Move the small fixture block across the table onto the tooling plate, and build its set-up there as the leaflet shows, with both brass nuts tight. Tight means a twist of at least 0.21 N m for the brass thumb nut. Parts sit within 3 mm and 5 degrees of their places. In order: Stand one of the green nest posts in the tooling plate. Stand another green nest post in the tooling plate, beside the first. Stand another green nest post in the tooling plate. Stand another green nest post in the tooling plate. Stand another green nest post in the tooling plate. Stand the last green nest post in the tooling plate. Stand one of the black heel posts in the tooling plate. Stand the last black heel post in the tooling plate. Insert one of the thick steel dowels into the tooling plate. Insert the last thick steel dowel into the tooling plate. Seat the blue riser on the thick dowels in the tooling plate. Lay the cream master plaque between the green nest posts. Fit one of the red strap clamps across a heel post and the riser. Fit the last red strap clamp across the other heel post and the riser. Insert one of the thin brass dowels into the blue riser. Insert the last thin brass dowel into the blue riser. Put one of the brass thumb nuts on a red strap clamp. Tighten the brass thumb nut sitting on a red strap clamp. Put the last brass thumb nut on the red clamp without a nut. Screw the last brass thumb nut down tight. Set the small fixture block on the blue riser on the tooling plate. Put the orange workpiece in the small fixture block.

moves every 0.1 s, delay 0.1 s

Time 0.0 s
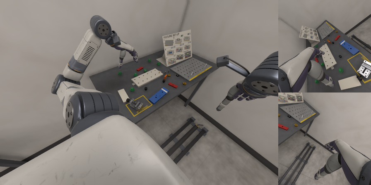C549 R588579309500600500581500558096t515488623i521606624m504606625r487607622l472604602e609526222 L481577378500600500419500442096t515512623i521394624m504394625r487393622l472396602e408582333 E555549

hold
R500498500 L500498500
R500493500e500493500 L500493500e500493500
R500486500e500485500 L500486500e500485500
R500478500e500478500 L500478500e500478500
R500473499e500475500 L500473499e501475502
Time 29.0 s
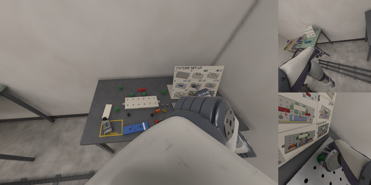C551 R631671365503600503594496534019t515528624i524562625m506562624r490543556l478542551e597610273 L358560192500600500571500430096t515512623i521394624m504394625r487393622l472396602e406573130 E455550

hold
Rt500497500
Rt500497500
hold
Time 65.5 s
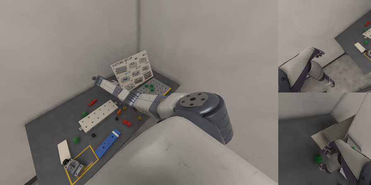C551 R438666399500600500548500588038t515520624i524573625m506574625r490540566l479539560e491607326 L358561192500600500571500430096t515512623i521394624m504394625r487393622l472396602e406573130 E455550

hold
R500505500
R499509500
R499513500
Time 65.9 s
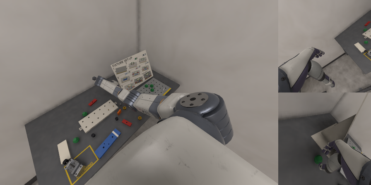C551 R438666399500600500548500588038t515520624i524573625m506574625r490540566l479539560e491607326 L358561192500600500571500430096t515512623i521394624m504394625r487393622l472396602e406573130 E455550

R499512500
R500512500
R499510500
R500506500
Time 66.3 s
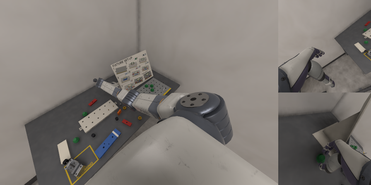C551 R438672399500600500548500588038t515520624i524573625m506574625r490540566l479539560e489606326 L358561192500600500571500430096t515512623i521394624m504394625r487393622l472396602e406573130 E455550

hold
hold
Rt500505500i500495500m500496500
hold
Rt500505500i500495500m500496500
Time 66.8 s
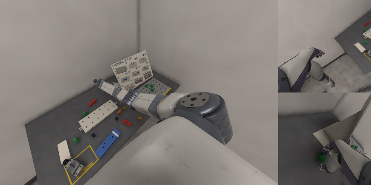C551 R437673399500600500548500588036t515521624i524572625m506573625r490540566l479539560e489605326 L358561192500600500571500430096t515512623i521394624m504394625r487393622l472396602e406573130 E455550

Rt500504500i500495500m500496500
Rt500503500i500495500m500496500
Rt500503500i500495500m500496500
Rt500503500i500495500m500496500
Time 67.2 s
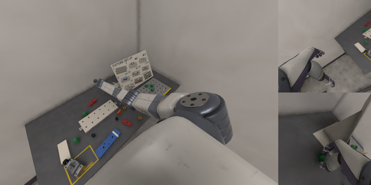C551 R437673399500600500548500588024t515527624i524565625m506567625r490540566l479539560e489605326 L358561192500600500571500430096t515512623i521394624m504394625r487393622l472396602e406573130 E455550

Rt500499500i500495500m500501500
Rt500502500i500498500m501500500
R500501500t501507498i499498498m500498499r500500499l500501498
Rt501511497i499498498m500496498r500500497l500500497
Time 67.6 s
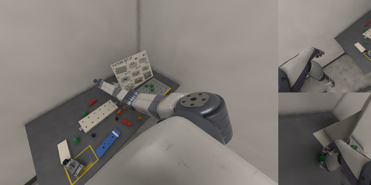C551 R437672399500600500548500588022t515527624i524561626m506566625r490540566l479539560e489605326 L358561192500600500571500430096t515512623i521394624m504394625r487393622l472396602e406573130 E455550

Rt501510497i499496498m500496498l501500497
Rt501510498i499493498m500496499r500500497l501500497
Rt501509498i499492498r500500497
Rl500500498
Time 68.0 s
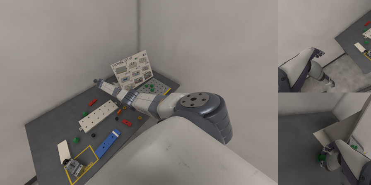C551 R437673399500600500548500588018t515531623i524563625m506563624r490540563l479539556e489605326 L358561192500600500571500430096t515512623i521394624m504394625r487393622l472396602e406573130 E455550

Rr500500497l500500498
hold
Rr500501497l500501498
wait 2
R500495500r499501499l500501499
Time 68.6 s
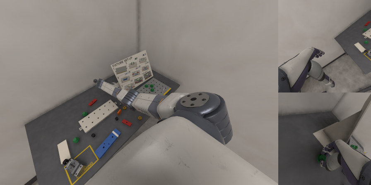C551 R437673399500600500548500588017t515530624i524562625m506563624r491541558l479540553e489605326 L358561192500600500571500430096t515512623i521394624m504394625r487393622l472396602e406573130 E455550

R500489500
R500485500
R499484499r500501499l500501499
R495482495
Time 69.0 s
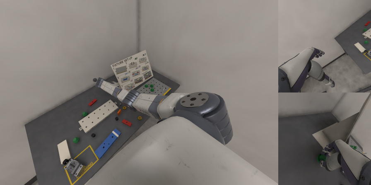C551 R437669399500600500548500588017t515530624i524562625m506563624r490542557l478541552e490606326 L358561192500600500571500430096t515512623i521394624m504394625r487393622l472396602e406573130 E455550

R492480488
R499481478500497500500
R512484470500493500500
R528488464499489500500
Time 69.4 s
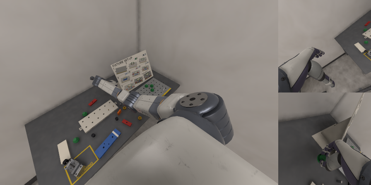C551 R436662395500600500547500588017t515530624i524562625m506563624r490542556l478542551e492609324 L358561192500600500571500430096t515512623i521394624m504394625r487393622l472396602e406573130 E455550

R538492460499487500500e557540482
R543495459499486500500e562534482
R544497459500486499500e563528481
R544496459500485499500e562521480
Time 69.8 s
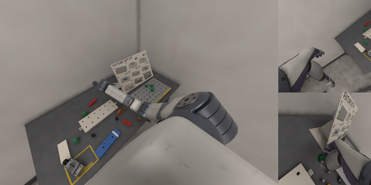C551 R448658380499600500533500594017t515530624i524562625m506563624r490542556l478542551e512624317 L358560192500600500571500430096t515512623i521394624m504394625r487393622l472396602e406573130 E455550

R544497459500485499500e562516480
R546496460499485500500e564510481
R547497461499484500500e566504481
R547496469499482500500e568496485
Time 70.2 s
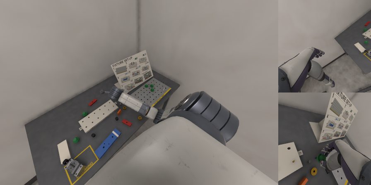C551 R463657366500600501516499599017t515530624i524562625m506563624r490542556l478542551e537631309 L358561192500600500571500430096t515512623i521394624m504394625r487393622l472396602e406573130 E455550

R547497477500481500500e570488490
R543498492500480500500
R539499505500479500500
R532499522500479500500
